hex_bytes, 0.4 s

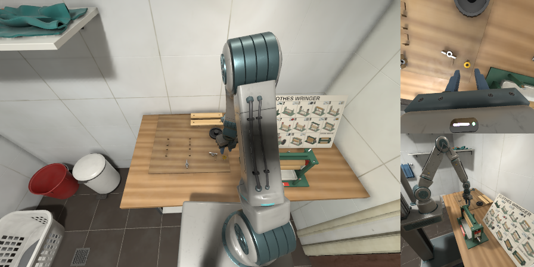R 132 698 442, 0 100 0, 94 0 35, 35. Base. Camera 1567, 0 78 62, 100 0 0

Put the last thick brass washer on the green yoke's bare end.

7FE80585C7FA7F580FAF8800800800
